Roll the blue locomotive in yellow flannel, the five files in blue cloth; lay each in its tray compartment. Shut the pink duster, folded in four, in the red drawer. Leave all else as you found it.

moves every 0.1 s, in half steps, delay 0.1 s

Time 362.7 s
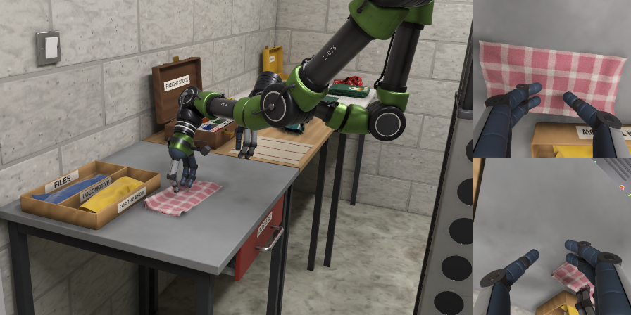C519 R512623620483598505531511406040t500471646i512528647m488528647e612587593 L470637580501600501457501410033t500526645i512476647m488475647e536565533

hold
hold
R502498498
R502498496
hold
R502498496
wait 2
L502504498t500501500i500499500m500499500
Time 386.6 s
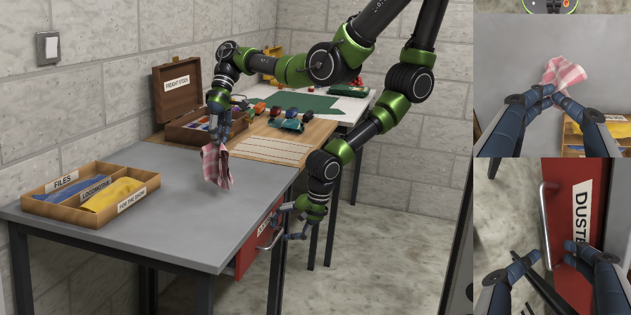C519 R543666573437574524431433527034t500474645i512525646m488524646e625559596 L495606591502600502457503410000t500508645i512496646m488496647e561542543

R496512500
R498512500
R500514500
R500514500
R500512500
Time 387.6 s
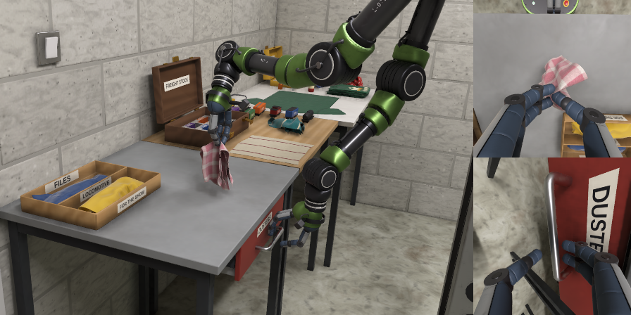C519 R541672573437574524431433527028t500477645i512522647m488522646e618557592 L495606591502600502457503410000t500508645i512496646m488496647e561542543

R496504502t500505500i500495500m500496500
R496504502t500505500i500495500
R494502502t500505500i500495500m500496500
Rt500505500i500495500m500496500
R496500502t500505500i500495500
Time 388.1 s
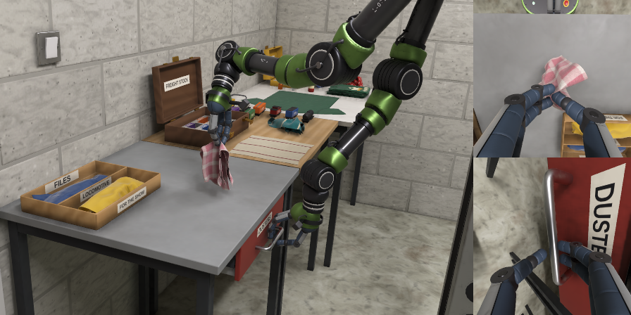C519 R540673574437574524431433527015t500484645i512515647m488517646e615557591 L495606591502600502457503410000t500508645i512496646m488496647e561542543

R496500502t500505500i500495500m500496500
Rt500505500i500495500m500496500
R498500500t500505500i500495500
Rt500505500i500495500m500496500
Ri500496500m500496501
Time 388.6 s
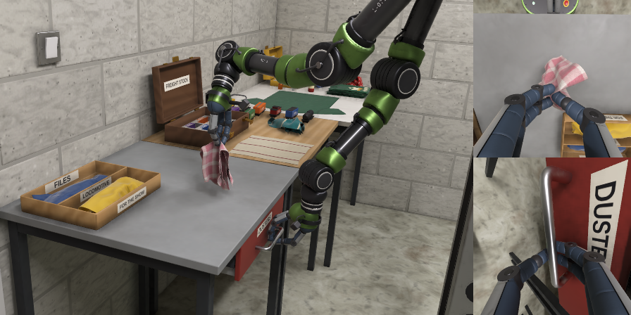C519 R539674574437574524431433527002t500491645i512508647m488511646e614556591 L495606591502600502457503410000t500508645i512496646m488496647e561542543

Ri500497500m500496501
Rm500495500
Rt500503499i500497499m500498499
Rt500508496i500493497m500494497
Rt500514492i500488494m500491495
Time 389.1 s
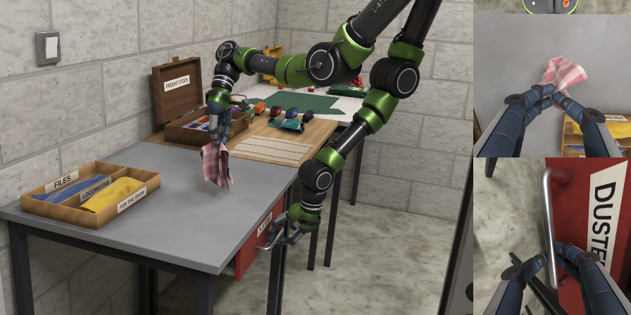C519 R539674574437574524431433527000t500495646i512505647m488506647e613556590 L495606591502600502457503410000t500508645i512496646m488496647e561542543

Rt500513493i500489495
Rt500507497i500493497m500496498
Rt500500501i500498499m500501500
R504498498500502500500i500499499
R508498498500502498500
R510498496t500501499i500498499
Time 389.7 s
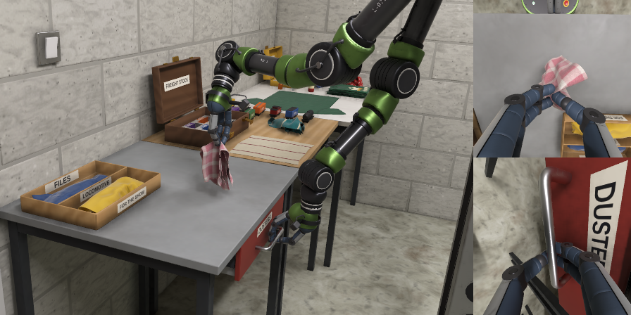C519 R539674574437574524431433527000t500496645i512504646m488506646e613556590 L495606591502600502457503410000t500508645i512496646m488496647e561542543

R512498496m500499500
R512498496
R512498496t500502499
R514498496
R516498494
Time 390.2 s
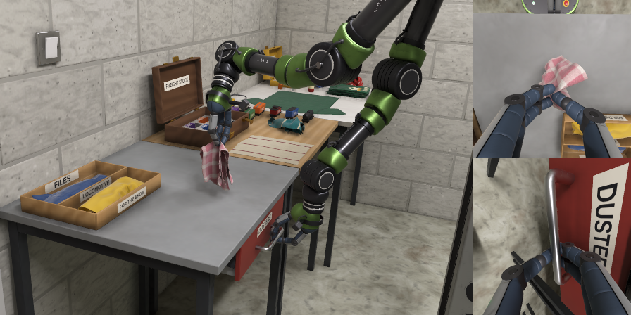C519 R541674573438575525431433528000t500497644i512506647m488507646e615556591 L495606591502600502457503410000t500508645i512496646m488496647e561542543

R520498494i500495498
R522498494
R522498492
R522498492
R524498492
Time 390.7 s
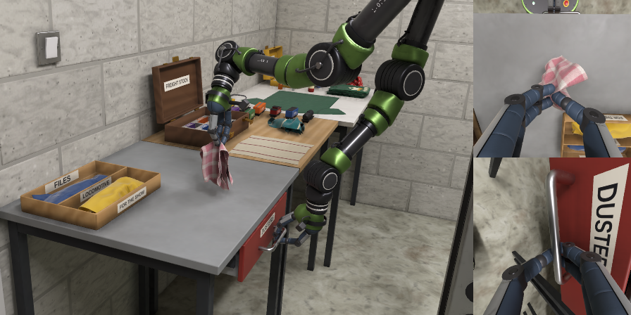C519 R543673572438575525431433528000t500497644i512507647m488508647e618557591 L495606591502600502457503410000t500508645i512496646m488496647e561542543

R528498490
R530498490
R532498488
R536498487
R538498485
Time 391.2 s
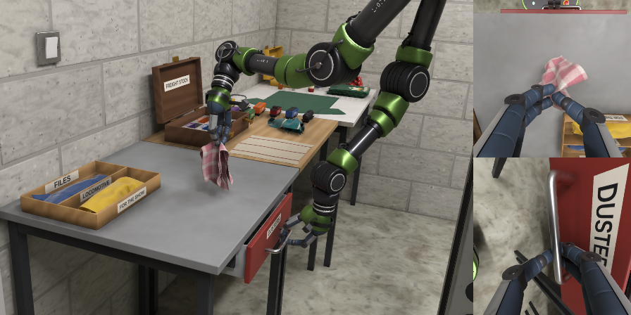C519 R548674570438575525431434528000t500497644i512507647m488508647e622558593 L495606591502600502457503410000t500508645i512496646m488496647e561542543

R540498485
R540498483
R542498483
R542498483
R542498483
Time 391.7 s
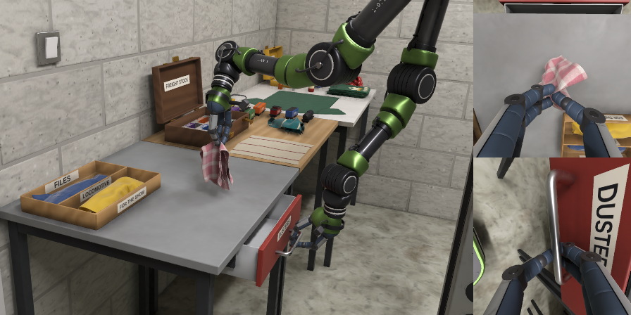C519 R555674568438575525431434528000t500498644i512507648m488508647e627560594 L495606591502600502457503410000t500508645i512496646m488496647e561542543

R540498483
R542498483
R542498483
R540498483
R538498485
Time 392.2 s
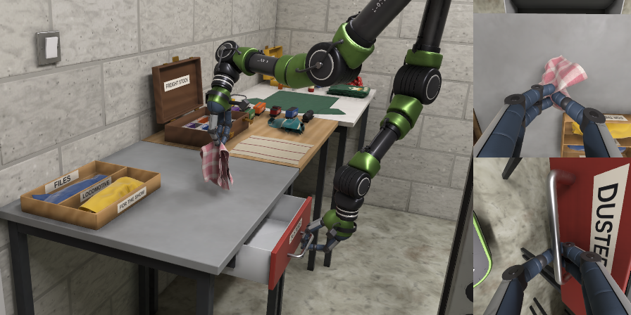C519 R563674565438575525431434528000t500498644i512507648m488508647e632560596 L495606591502600502457503410000t500508645i512496646m488496647e561542543

R536498485
R536498485
R532498488
R530498488
R526498490
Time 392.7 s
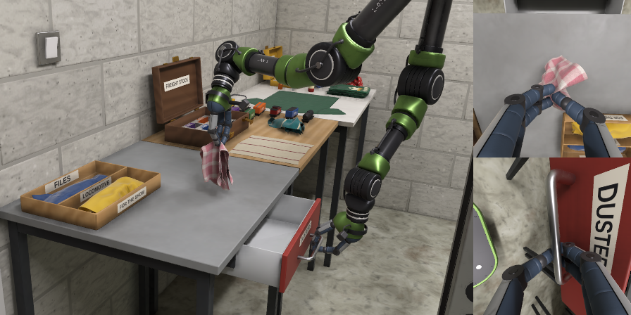C519 R569674562438575525431434528000t500498644i512507648m488508647e635561598 L495606591502600502457503410000t500508645i512496646m488496647e561542543

R524498490
hold
hold
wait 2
R508498496
R512498494502500502500
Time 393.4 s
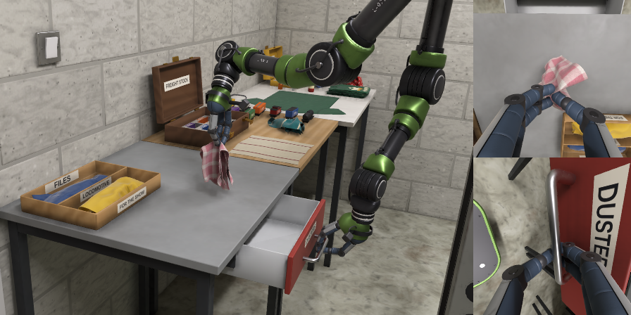C519 R572674561438575525431434528000t500498644i512507648m488508647e636561598 L495606591502600502457503410000t500508645i512496646m488496647e561542543

R516498492t500501500
R518498492
R520498492
R518498492
R518498492
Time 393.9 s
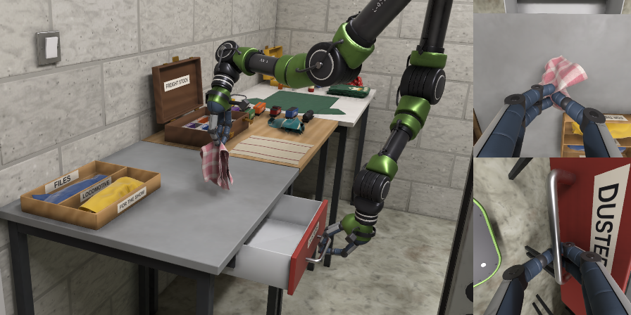C519 R574674560438574525431433527000t500498644i512507648m488509647e637561599 L495606591502600502457503410000t500508645i512496646m488496647e561542543

R518498492
R518498492i500494498
R520498492
R520498492
R518498492t500504499i500492497m500494498
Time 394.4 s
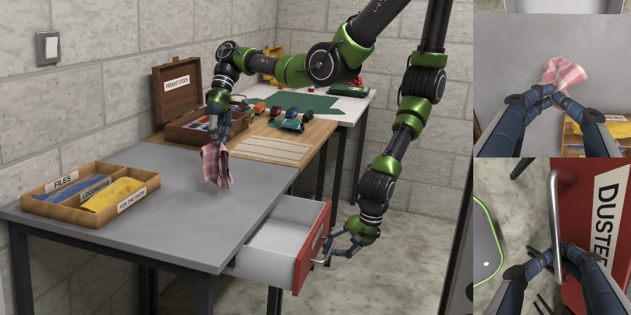C519 R577674559438574525431433527000t500498644i512507648m488509647e638561599 L495606591502600502457503410000t500508645i512496646m488496647e561542543

R518498492t500512493i500484493m500487494
R518498492t500516490i500481491m500484492
R520498492t500513492i500483492m500486493
R518498492t500518488i500479488m500481490
R518498492m500482491
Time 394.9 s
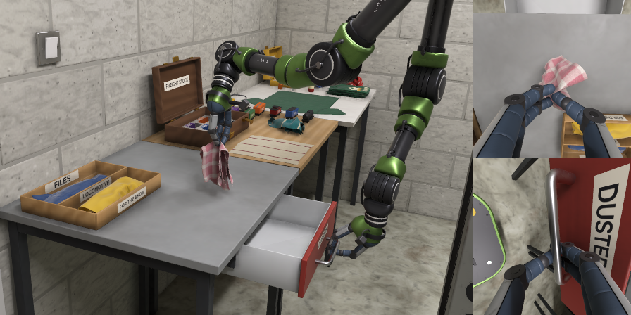C519 R580674558438574525431433527000t500501643i512506647m488507646e638561600 L495606591502600502457503410000t500508645i512496646m488496647e561542543

R518498492
R518498492i500480490
R518498492
R520498492
R520498492
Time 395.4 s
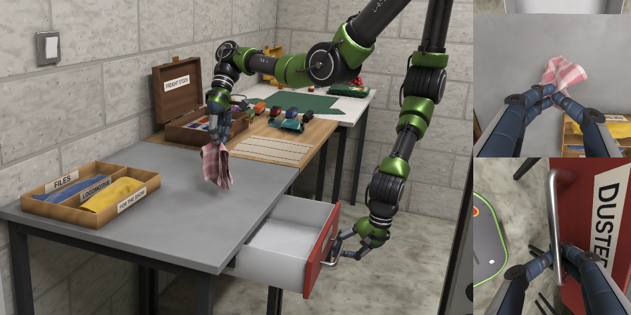C519 R582674557438574525431433527000t500502642i512505647m488506646e639561600 L495606591502600502457503410000t500508645i512496646m488496647e561542543

R518496492
R518496492
R518498492
R518498492
R518498492
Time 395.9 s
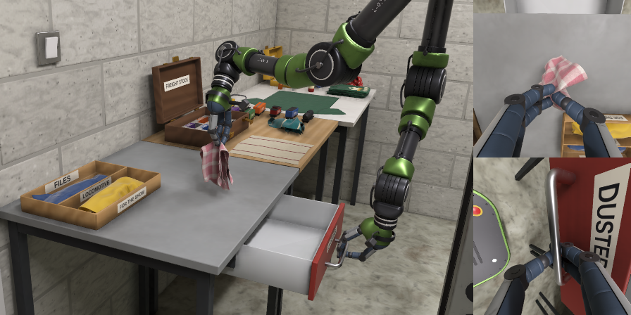C519 R585674556438574525431433527000t500502642i512505647m488506646e639561600 L495606591502600502457503410000t500508645i512496646m488496647e561542543

R520498492
R520498492
R518498492
R518498492
R518496492
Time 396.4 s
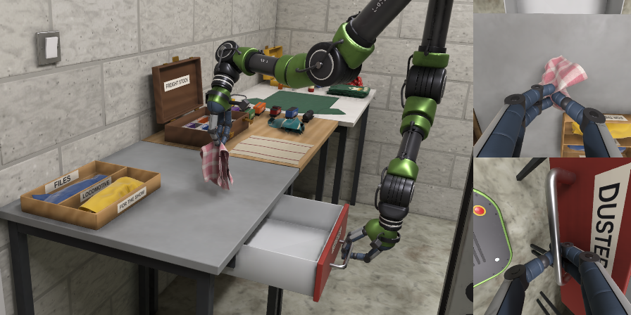C519 R588674554438574525431433527000t500502642i512505647m488506646e640561601 L495606591502600502457503410000t500508645i512496646m488496647e561542543

R518496492
R518498492
R520498492
R520498492
R518496492
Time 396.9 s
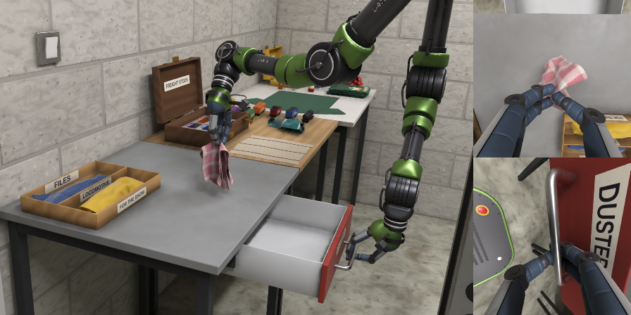C519 R591674553438574525431433527000t500502642i512505647m488506646e640561601 L495606591502600502457503410000t500508645i512496646m488496647e561542543

R518498492
R518498492
R518498492
R518498492
R516498492
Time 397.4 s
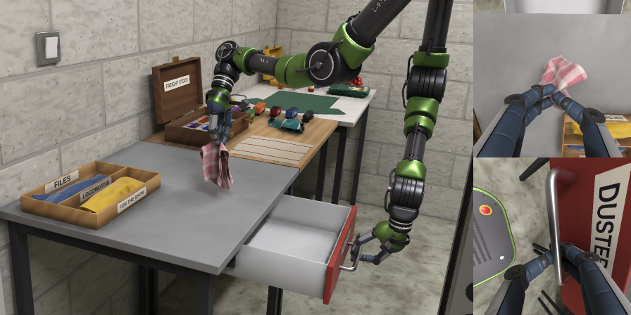C519 R594674552438574525431433527000t500502642i512505647m488506646e640561601 L495606591502600502457503410000t500508645i512496646m488496647e561542543

hold
Ri500480489
R506496496
hold
hold
L512496488
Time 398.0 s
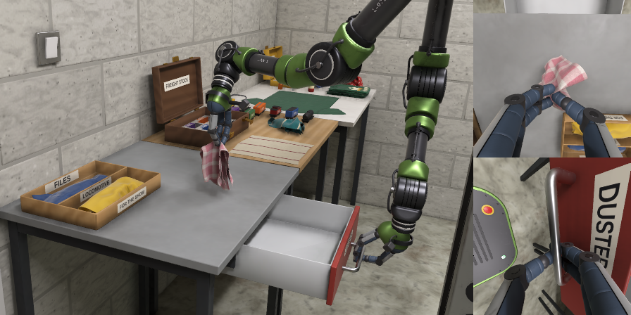C519 R596674552438574525431433527000t500502642i512504647m488506646e640561601 L495606591502600502457503410000t500508645i512496646m488496647e561542543

L520494476502498502500
L527494466504498502500
L531494460504498502500
L535496459504498502500
L535496457
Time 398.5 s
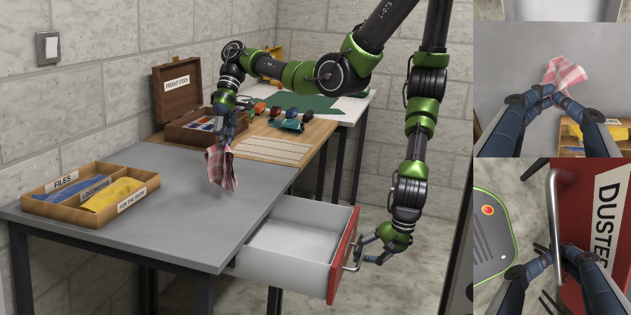C519 R596674552438574525431433527000t500502642i512504646m488506646e640561601 L499606585500600504458504409000t500508645i512496646m488496647e566547538

L537498457502496504500
L539498455502496504500
L541498455
L543498455504498502500
L545498453504496502500
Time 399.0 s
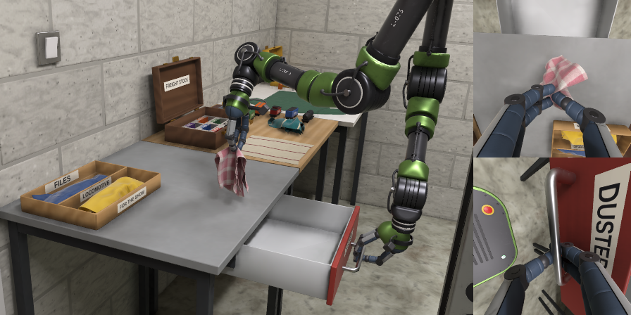C519 R596674552438574525431433527000t500502642i512504646m488506646e640561601 L507605576498600506459505409000t500508645i512496646m488496647e575554528

L547500449504496504500
L551500447502496504500
L555500445502496504500
L557500443504496504500
L559502441504496506500
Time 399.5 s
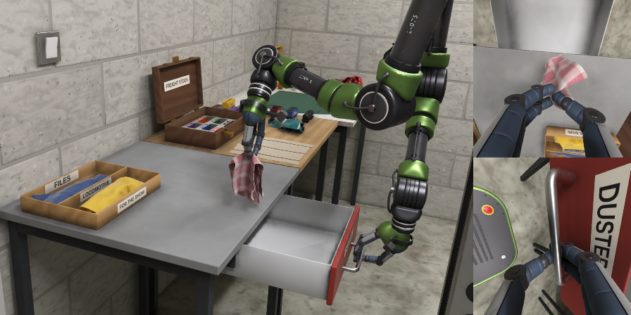C519 R596674552438574525431433527000t500502642i512504646m488506646e640561601 L518605565495599509462506408000t500508645i512496646m488496647e586559517

L559504441504496504500
L559504441502494504500
L559504443
L559506443500494502500
L557512445500492502500
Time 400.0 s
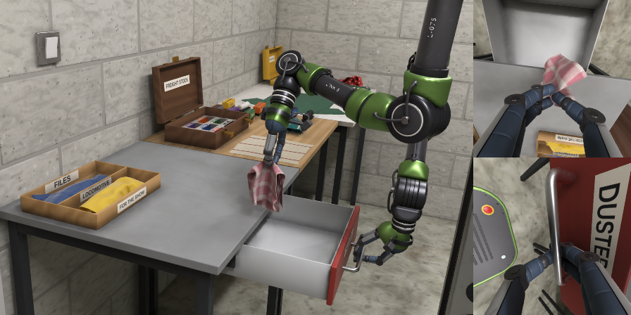C519 R596674552438574525431433527000t500502642i512504646m488506646e640561601 L530606552491599511465507407000t500508645i512496646m488496647e600561503

L557520445498488502500
L553530449498486500500
L547540455496486500500
L537546465496486500500
L528552474494486500500
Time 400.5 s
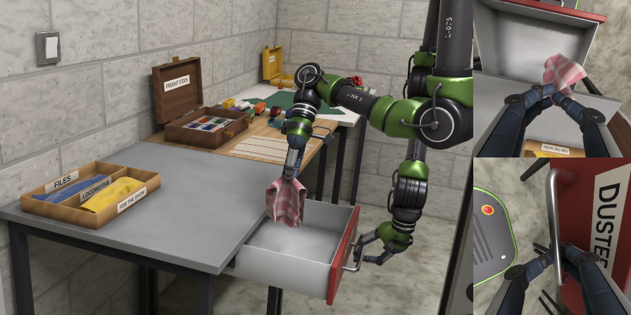C519 R596674552438574525431433527000t500502642i512504646m488506646e640561601 L542613542490599508474505404000t500508645i512496646m488496647e610560492

L520556480492486498500
L516558484490488498500
L512556488490490498500
L510552492492490498500
L508546496494492496500
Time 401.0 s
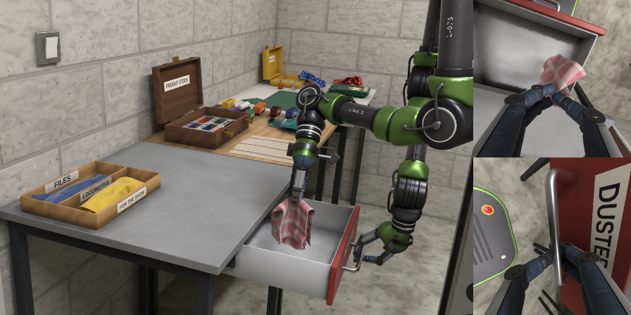C519 R596674552438574525431433527000t500502642i512504646m488506646e640561601 L545625537490600501483499401000t500508645i512496646m488496647e611560490

L506540498496492496500
L504534498496492498500
L504532498496492498500
L504528498496494498500
L504526498496494498500
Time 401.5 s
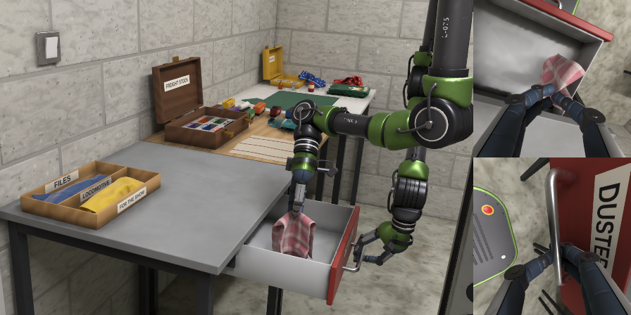C519 R596674552438574525431433527000t500502642i512504646m488506646e640561601 L546634537493600497489496401000t500508645i512496646m488496647e609561493

L504522498498496498500
L504518500500496498500
L502510500
hold
hold
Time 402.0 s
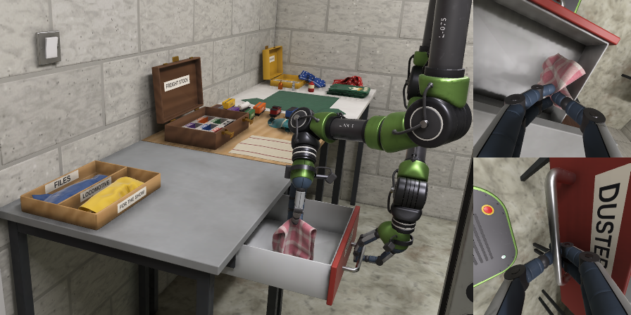C519 R596674552438574525431433527000t500502642i512504646m488506646e640561601 L546638537494600496492495400000t500508645i512496646m488496647e607561495

hold
hold
hold
hold
hold
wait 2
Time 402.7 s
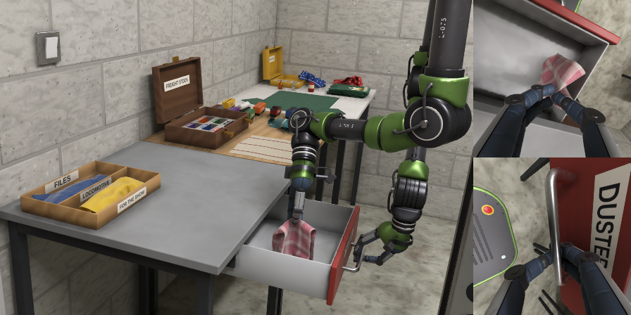C519 R596674552438574525431433527000t500502642i512504646m488506646e640561601 L546638537494600496492495400000t500508645i512496646m488496647e607561495

hold
L504504500498500500500
L504510502498500498500
L504514506
L506516508
L508514512500500498500
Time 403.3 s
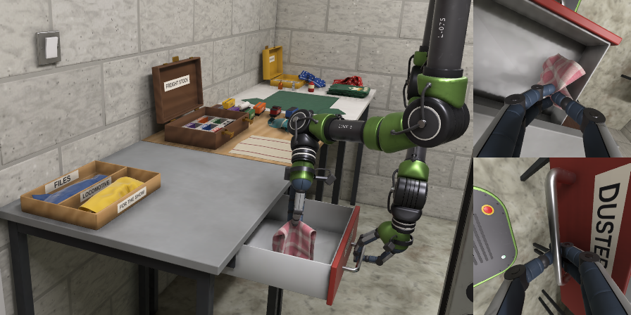C519 R596674552438574525431433527000t500502642i512504646m488506646e640561601 L546640537495600495492494400000t500508645i512496646m488496647e606561496

L508512514
L508510518500502498500
L510508520500502498500
L512508522500502498500
L512508522500502498500
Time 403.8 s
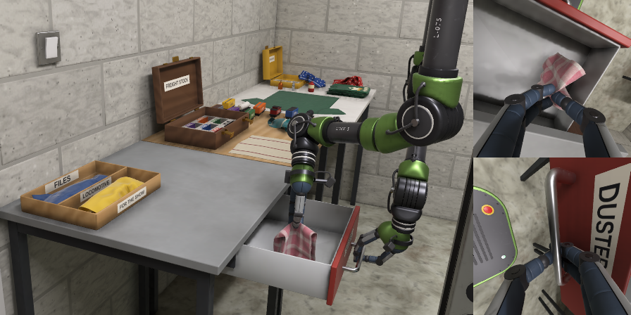C519 R596674552438574525431433527000t500502642i512504646m488506646e640561601 L548643540497600495491494401000t500508645i512496646m488496647e604561498

L512508522500502498500
L512508522500504498500
L512508522502504496500
L512508522502504496500
L510508524504504498500
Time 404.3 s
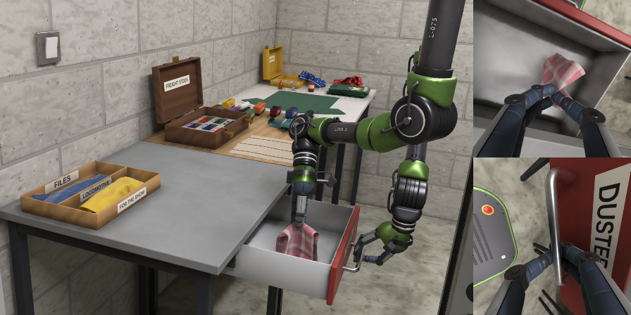C519 R596674552438574525431433527000t500502642i512504646m488506646e640561601 L550645545498600495489494401000t500508645i512496646m488496647e602561501

L510508522
L510508522502504500500
L512510522502504500500
L512512522502506498500
L512512522502506498500
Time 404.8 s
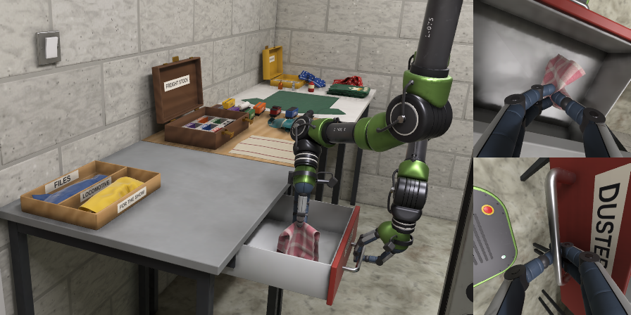C519 R596674552438574525431433527000t500502642i512504646m488506646e640561601 L552647551499600496486496401000t500508645i512496646m488496647e600561503

L510512522502506500500
L510512520502506500500
L508508514
hold
hold
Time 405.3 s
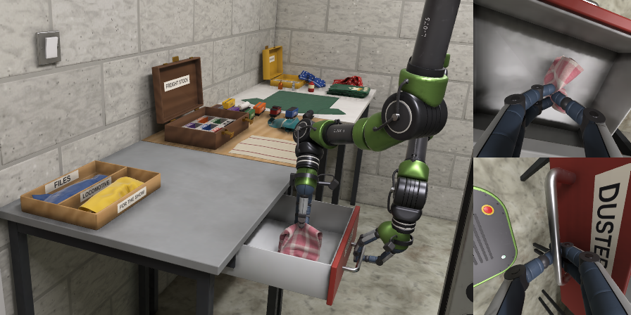C519 R596674552438574525431433527000t500502642i512504646m488506646e640561601 L554650555500600497482497402000t500508645i512496646m488496647e599561506

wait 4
L500498500
hold
hold
L502500500
hold
hold
hold
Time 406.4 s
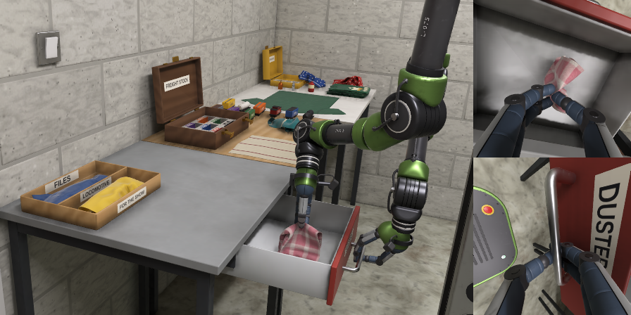C519 R596674552438574525431433527000t500502642i512504646m488506646e640561601 L554650555500600498482498402000t500508645i512496646m488496647e598561506

L506498506
L508498514502502502500
L510496520502504502500
L510498520
L510498520500504500500
L512498520500504500500
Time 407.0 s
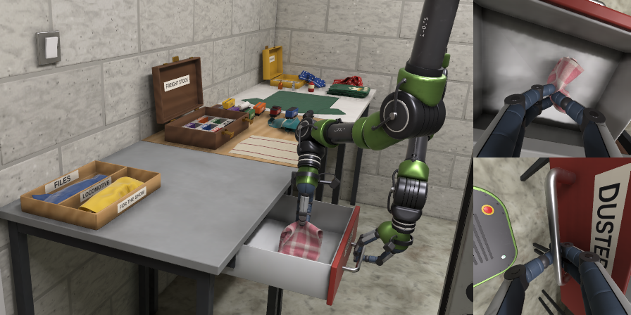C519 R596674552438574525431433527000t500502642i512504646m488506646e640561601 L555650558499600499480498402000t500508645i512496646m488496647e598561507

L512498522500506500500
L512498522
L512500524502506498500
L512500524502506498500
L512500524502506500500
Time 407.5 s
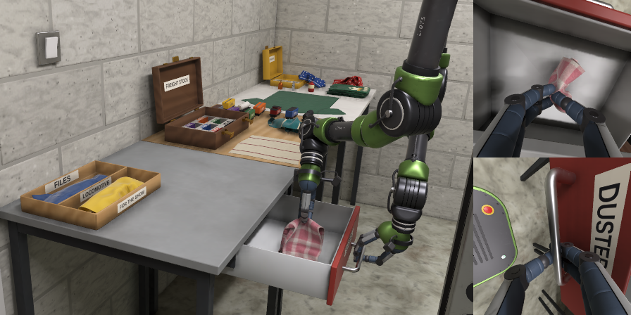C519 R596674552438574525431433527000t500502642i512504646m488506646e640561601 L557650563499600499477499403000t500508645i512496646m488496647e597561510

L512500524502506500500
L510500524502506500500
L510502522
L510504522502504500500
L510508520500504500500
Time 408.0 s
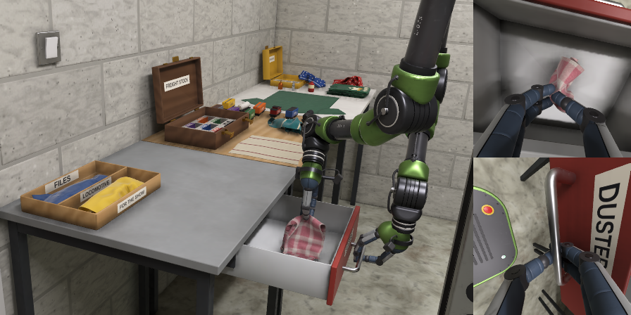C519 R596674552438574525431433527000t500502642i512504646m488506646e640561601 L559650569500600500472500404000t500508645i512496646m488496647e596560513

L510508520500504500500
L510508518
L508506512
hold
hold
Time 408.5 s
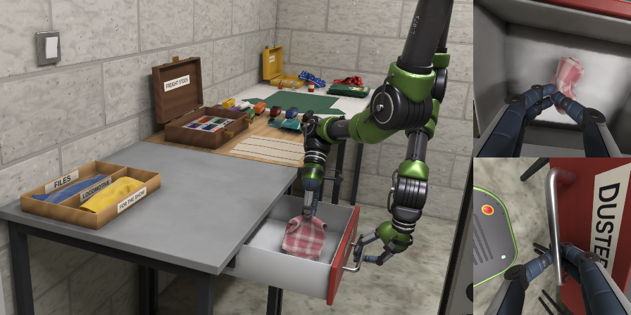C519 R596674552438574525431433527000t500502642i512504646m488506646e640561601 L561652573500600500470500405000t500508645i512496646m488496647e595560517

hold
L502500500
L504502506502502500500
L506506512502504500500
L508508516502506500500
L508510518502506500500
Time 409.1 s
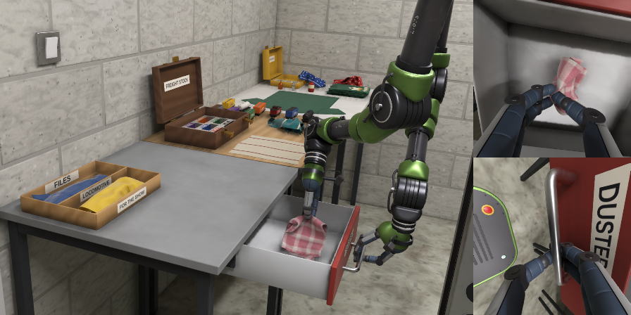C519 R596674552438574525431433527000t500502642i512504646m488506646e640561601 L561653575500600501469501405000t500508645i512496646m488496647e595560518

L508512516
L508514516502504498500
L508514516
L508516516502502500500
L508518514502502500500
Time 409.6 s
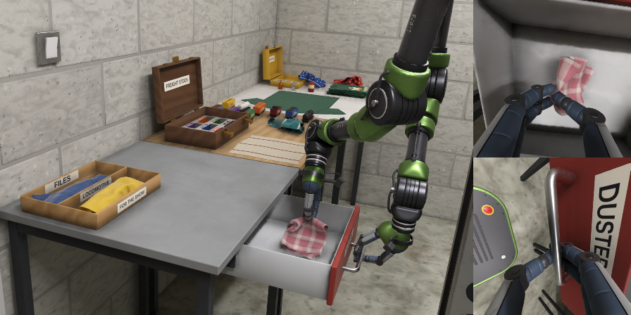C519 R596674552438574525431433527000t500502642i512504646m488506646e640561601 L563656578501600502466502406000t500508645i512496646m488496647e594559522

L508520514
L508520514502502500500
L508520512504502500500
L506518512
L506520510504502498500
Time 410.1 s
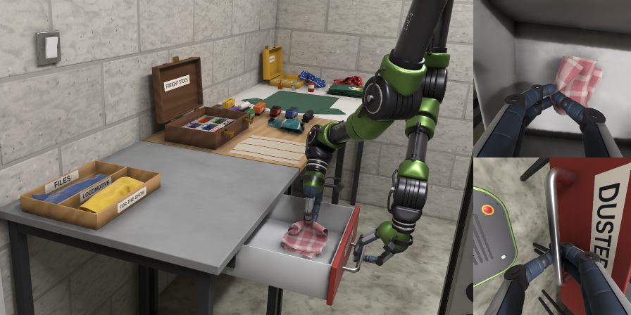C519 R596674552438574525431433527000t500502642i512504646m488506646e640561601 L564661582501600503465503407000t500508645i512496646m488496647e593557528

L506520510
L506520508504502498500
L504518506
L504518506504502500500
hold
